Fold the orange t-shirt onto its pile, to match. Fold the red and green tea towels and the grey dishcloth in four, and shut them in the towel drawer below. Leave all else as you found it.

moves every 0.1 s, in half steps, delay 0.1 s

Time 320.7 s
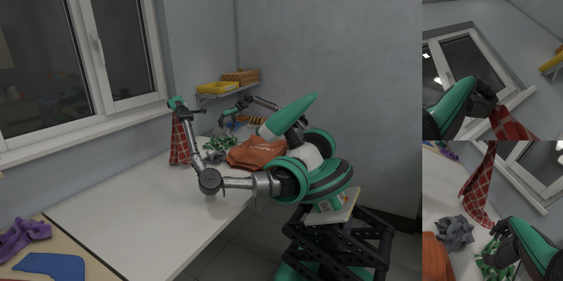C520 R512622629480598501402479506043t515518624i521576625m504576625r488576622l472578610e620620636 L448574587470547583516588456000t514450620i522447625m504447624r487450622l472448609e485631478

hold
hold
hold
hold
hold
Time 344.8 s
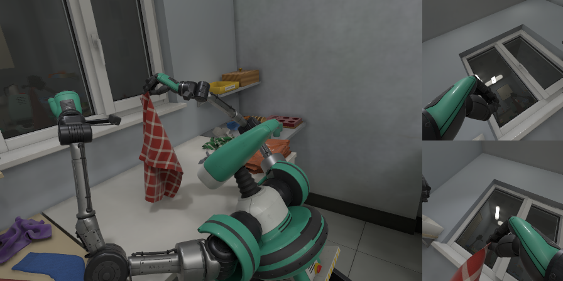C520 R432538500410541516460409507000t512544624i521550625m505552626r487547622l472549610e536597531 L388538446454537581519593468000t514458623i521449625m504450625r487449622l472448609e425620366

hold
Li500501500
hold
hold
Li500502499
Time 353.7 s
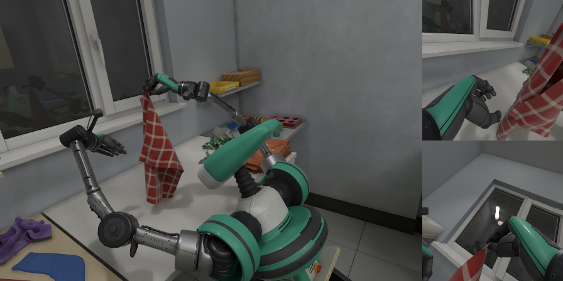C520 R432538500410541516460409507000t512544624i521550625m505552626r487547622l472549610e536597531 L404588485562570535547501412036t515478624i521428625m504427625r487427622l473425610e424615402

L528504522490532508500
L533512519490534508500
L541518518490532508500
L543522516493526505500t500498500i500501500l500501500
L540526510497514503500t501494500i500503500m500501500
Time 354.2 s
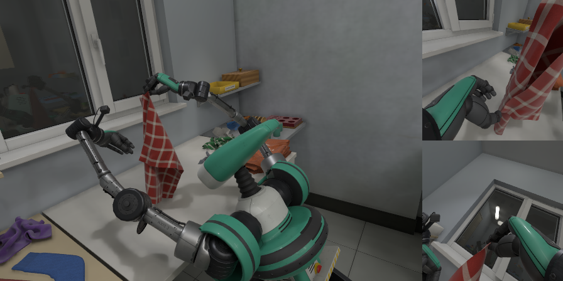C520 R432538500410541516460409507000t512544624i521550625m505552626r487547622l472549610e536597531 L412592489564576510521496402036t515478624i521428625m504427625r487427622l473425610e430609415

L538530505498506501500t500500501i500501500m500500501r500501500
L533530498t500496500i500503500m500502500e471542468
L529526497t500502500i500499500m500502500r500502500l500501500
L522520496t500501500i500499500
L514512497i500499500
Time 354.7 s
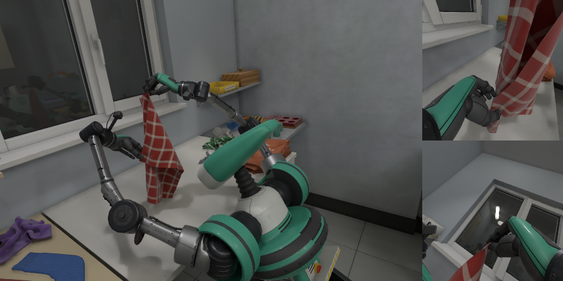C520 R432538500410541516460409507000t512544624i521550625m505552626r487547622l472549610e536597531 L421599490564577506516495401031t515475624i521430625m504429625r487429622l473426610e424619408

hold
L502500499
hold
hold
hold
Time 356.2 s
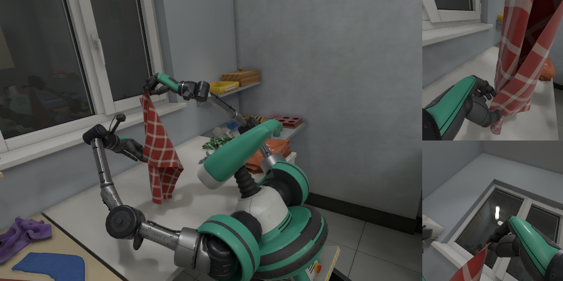C520 R432538500410541516460409507000t512544624i521550625m505552626r487547622l472549610e536597531 L422600489564576506516495401032t515476624i521429625m504430625r487429622l473427610e424620408

hold
hold
hold
hold
hold
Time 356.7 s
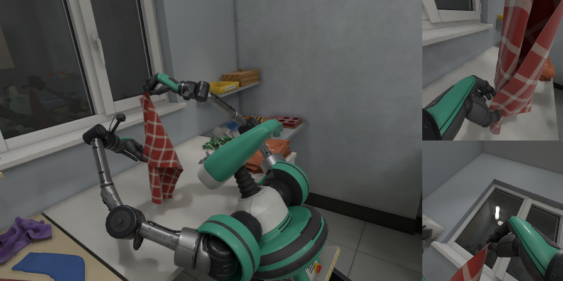C520 R432538500410541516460409507000t512544624i521550625m505552626r487547622l472549610e536597531 L422600489564576506516495401032t515476624i521429625m504430625r487429622l473427610e424620408

hold
hold
hold
L504500499t500499500i500501500m500501500r500501500
L507500497t500497500r500505500l500506500
L509500495t501488497i500506499m500503499r500505500
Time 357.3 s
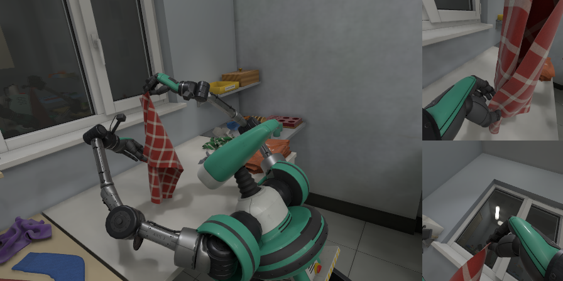C520 R432538500410541516460409507000t512544624i521550625m505552626r487547622l472549610e536597531 L422600489564576506516495401030t515475624i521430625m504430625r487431622l473428610e423620407

L509500495t500496500i500504500m500504500l500503500
L509500496t500497500i500504500m500504500r500504500l500504500
L507500497i500503501m500504501
L506498498i500501500m499500500r500504500l500504500
Lt501488497i500507498m500503499r500503500l500504500
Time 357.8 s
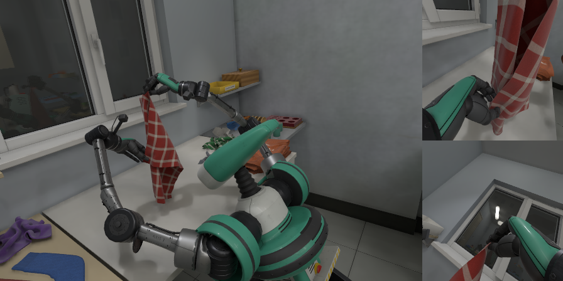C520 R432538500410541516460409507000t512544624i521550625m505552626r487547622l472549610e536597531 L424601488564576507516495401019t515470624i521436626m504435625r487437622l472435610e423621406

Lt502477492i499512496m500506498r500503500
Lt502476491i499513496m501507498
Lt502482492i499510497m500506498r500502500l500502500
Li500510497m500505499r500503500l500503500
Lt502488494i500511496r500503500
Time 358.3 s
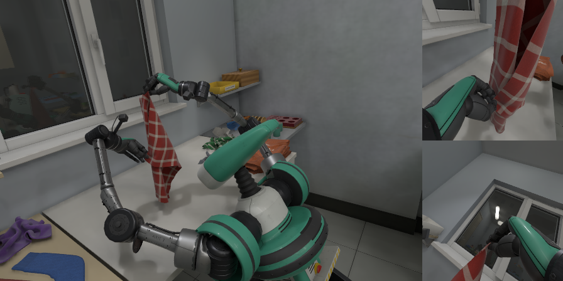C520 R432538500410541516460409507000t512544624i521550625m505552626r487547622l472549610e536597531 L424601488564576506516495401000t516452619i520442624m504442623r487441622l472440610e423621406

Lt502488495i500512496m500504499r500503500l500503500
Lt502487495m500504499r500503500
Lt502487494i499513495l500502500
Lt502487494i499514495m501505499r500502500l500502500
Lt502486493r500502500l500502500
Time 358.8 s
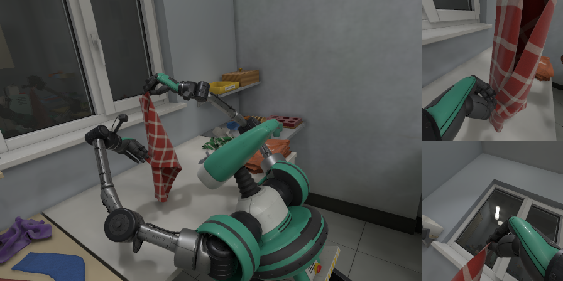C520 R432538500410541516460409507000t512544624i521550625m505552626r487547622l472549610e536597531 L424600488564576506516495401000t516451619i522443625m504445623r487445622l472443610e423621406

Ll500502500
Lt502485493i498515494m500504498r500502500l500502500
hold
Li498516494
Lr500501500l500501500
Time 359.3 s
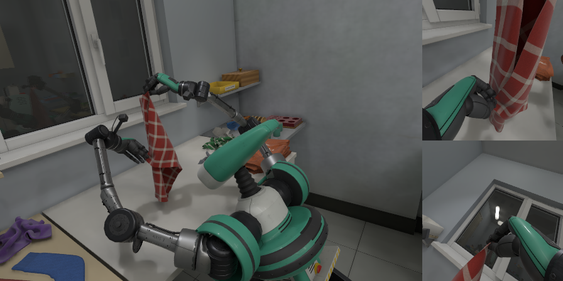C520 R432538500410541516460409507000t512544624i521550625m505552626r487547622l472549610e536597531 L424600488564576506516495401000t516450620i522443625m504447623r487448622l472446610e423621406

Lm500504499
Lt502485492r500501500
Ll501501500
Lt502484492i497516493m500504498r500501500
hold
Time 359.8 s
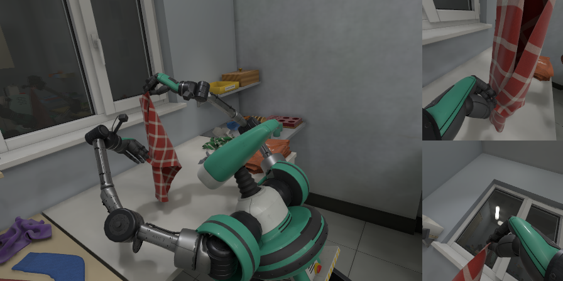C520 R432538500410541516460409507000t512544624i521550625m505552626r487547622l472549610e536597531 L424601488564576506516495401000t516450620i522443625m504448623r487449622l473447610e423621406

Li498517493
hold
Ll500501500
Lr500501500
hold
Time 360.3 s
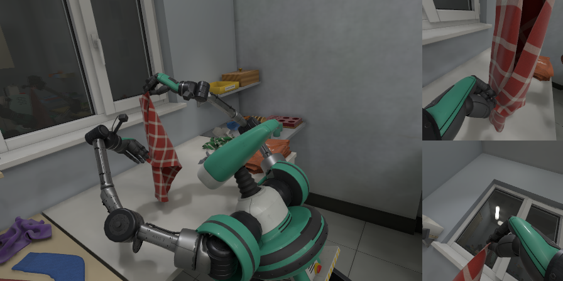C520 R432538500410541516460409507000t512544624i521550625m505552626r487547622l472549610e536597531 L424600488564576506516495401000t516449620i522443626m504448623r487450622l473448610e423621406

hold
hold
hold
hold
hold
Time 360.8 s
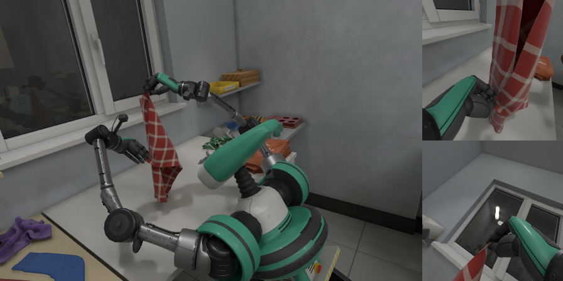C520 R432538500410541516460409507000t512544624i521550625m505552626r487547622l472549610e536597531 L424600488564576506516495401000t516449620i522443626m504448623r487450622l473448610e423621406

hold
hold
hold
hold
hold
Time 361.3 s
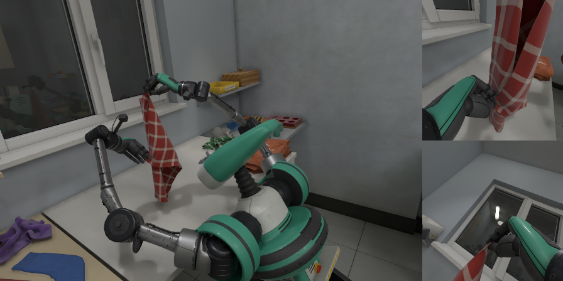C520 R432538500410541516460409507000t512544624i521550625m505552626r487547622l472549610e536597531 L424600488564576506516495401000t516449620i522443626m504448623r487450622l473448610e423621406

hold
hold
hold
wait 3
L495498493501498504500
L489494487505496507500
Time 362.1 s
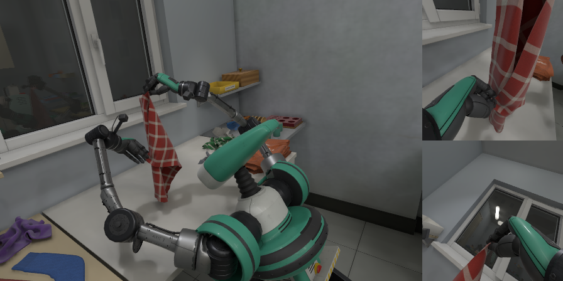C520 R432538500410541516460409507000t512544624i521550625m505552626r487547622l472549610e536597531 L424601488564576507516495401000t516449620i522443626m504448623r487450622l473448610e423621406

L483490479508492510500
L477486473509488513500
L472482466511486517500
L470478462512484519500
L470476460512484521500
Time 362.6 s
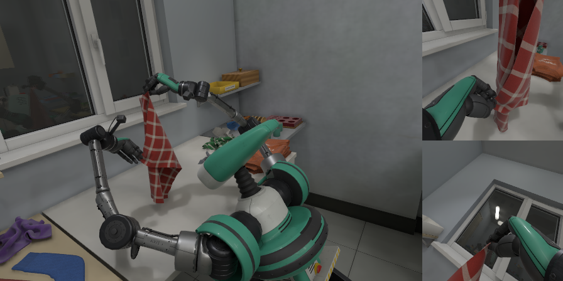C520 R432538500410541516460409507000t512544624i521550625m505552626r487547622l472549610e536597531 L418598482554582518525505403000t516449620i522443626m504449623r487450622l473448610e421622397

L470474460512484521500e498496449
L470472462514484520500
L471472464514484518500
L474472465512486519500
L474468465512486521500
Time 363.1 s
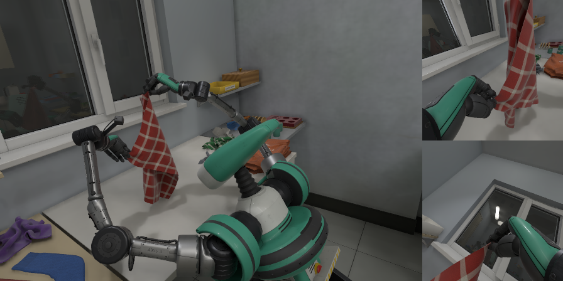C520 R432538500410541516460409507000t512544624i521550625m505552626r487547622l472549610e536597531 L409591473535587535537521410000t516449620i522443626m504449623r487450622l473448610e421621385

L477466464512486521500
L477464462512484521500
L477462464512484519500
L477460464514484518500
L480458465514484520500
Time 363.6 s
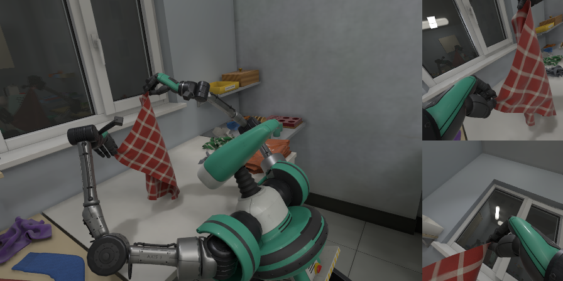C520 R432538500410541516460409507000t512544624i521550625m505552626r487547622l472549610e536597531 L402582464513587547543538418000t516449620i522443626m504449623r487450622l473448610e422621377

L480456465514484520500
L483454468512484521500
L484454470512484521500
L486454475512484521500e508490477
L487454477514484520500
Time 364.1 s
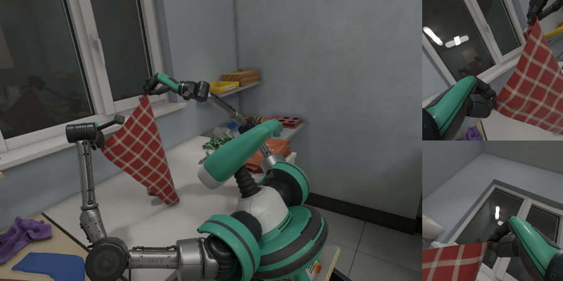C520 R432538500410541516460409507000t512544624i521550625m505552626r487547622l472549610e536597531 L396571456490581558546555430000t516449620i522443626m504449623r487450622l473448610e423619372

L490454478514484518500
L492454479512486519500
L491452482512486521500
L492450484512484521500
L492448486514484520500
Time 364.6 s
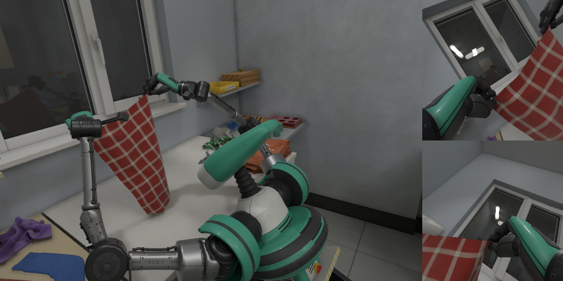C520 R432538500410541516460409507000t512544624i521550625m505552626r487547622l472549610e536597531 L393558452468570564543570444000t516449620i522443626m504449623r487450622l473448610e424617369

L495448487514484520500
L495448487514484520500
L496448489514484520500
L497452493512484519500
L500456494510486515500
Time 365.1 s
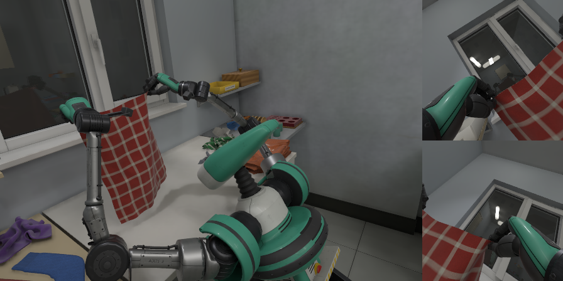C520 R432538500410541516460409507000t512544624i521550625m505552626r487547622l472549610e536597531 L390545448448555565537583459000t516449620i522443626m504449623r487450622l473448610e425615370

L500466496509490512500e504486500
L499476496505492509500
L499486496
hold
hold
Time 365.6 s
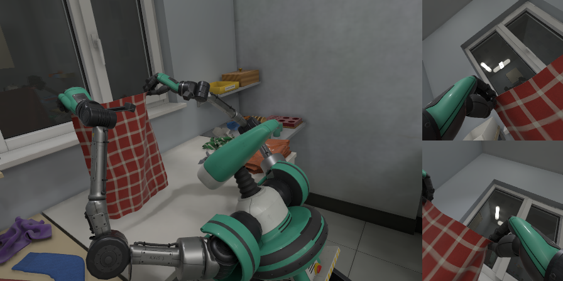C520 R432538500410541516460409507000t512544624i521550625m505552626r487547622l472549610e536597531 L390538448439548563533588465000t516449620i522443626m504449623r487450622l473448610e426612371

L502500499
hold
hold
hold
hold
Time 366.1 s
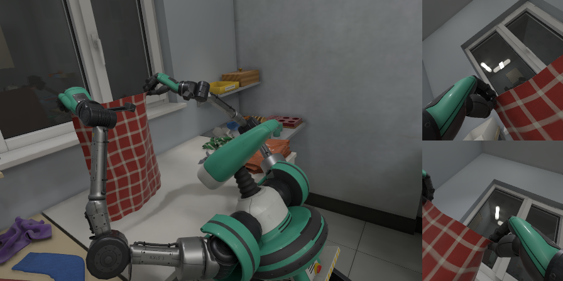C520 R432538500410541516460409507000t512544624i521550625m505552626r487547622l472549610e536597531 L390538448439548564533588465000t516449620i522443626m504449623r487450622l473448610e426613370

hold
hold
hold
hold
hold
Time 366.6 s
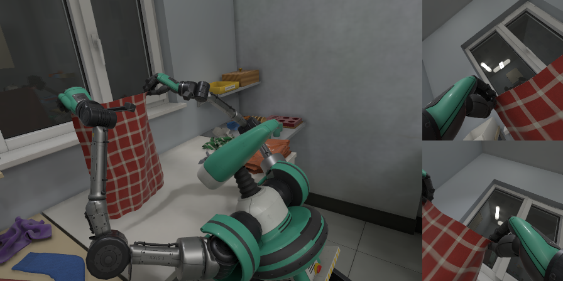C520 R432538500410541516460409507000t512544624i521550625m505552626r487547622l472549610e536597531 L390538448439548564533588465000t516449620i522443626m504449623r487450622l473448610e426613370

hold
hold
hold
hold
hold
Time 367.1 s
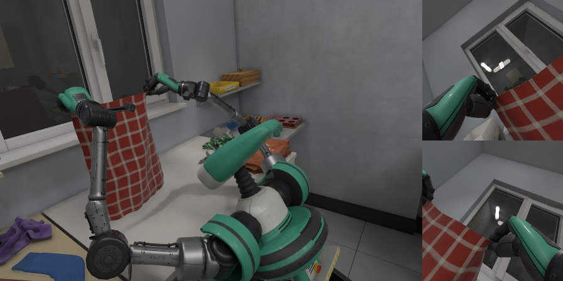C520 R432538500410541516460409507000t512544624i521550625m505552626r487547622l472549610e536597531 L390538448439548564533588465000t516449620i522443626m504449623r487450622l473448610e426613370

hold
hold
R504506494499500498500 L507506497
R511516489499502496500 L512516493
R514526486499502492500 L515528490
R514534486498502490500 L515536490
